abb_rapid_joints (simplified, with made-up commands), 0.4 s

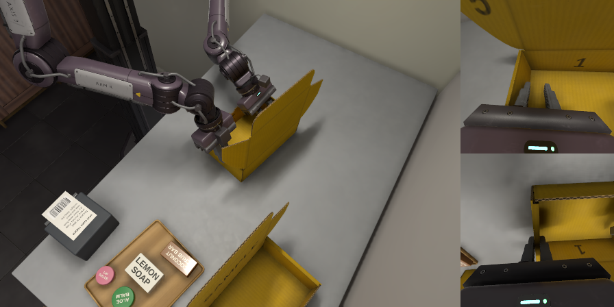R joints 1 17 -31 93 -8 -67 44, 472 -112 62, 36 1 -93, 2 100 1, 10. L joints 4 15 -55 79 40 -41 17, 494 94 36, 71 11 -70, -3 -98 -18, 28. Torso joints 939. Base. Camera 760 -434 834, -32 38 -87, 76 65 1
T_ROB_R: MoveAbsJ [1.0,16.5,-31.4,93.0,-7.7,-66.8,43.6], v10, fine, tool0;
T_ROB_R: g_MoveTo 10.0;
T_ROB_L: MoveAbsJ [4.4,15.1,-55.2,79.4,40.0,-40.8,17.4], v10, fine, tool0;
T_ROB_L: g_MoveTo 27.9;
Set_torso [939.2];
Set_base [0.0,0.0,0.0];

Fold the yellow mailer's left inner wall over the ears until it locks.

T_ROB_R: MoveAbsJ [0.4,16.8,-30.2,93.0,-8.9,-66.4,42.8], v20, fine, tool0;
T_ROB_R: g_MoveTo 6.4;
T_ROB_L: MoveAbsJ [4.2,16.3,-55.3,80.0,41.0,-40.0,16.8], v30, fine, tool0;
T_ROB_L: g_MoveTo 28.4;
